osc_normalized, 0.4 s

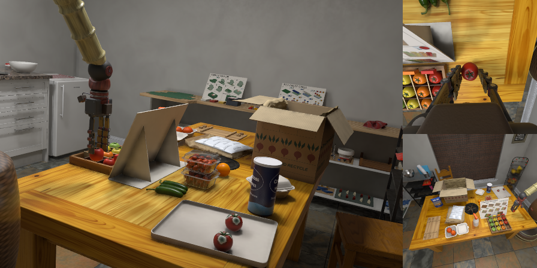R 545 119 925, -1 -2 -100, -96 -28 1, 45. Base. Camera -201 -967 1302, 76 62 -22, 65 -76 11

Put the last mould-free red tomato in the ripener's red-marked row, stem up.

[0.228, 0.575, 0.002, 0.000, 0.000, 0.000, 0.34, 0.000, 0.000, 0.000]
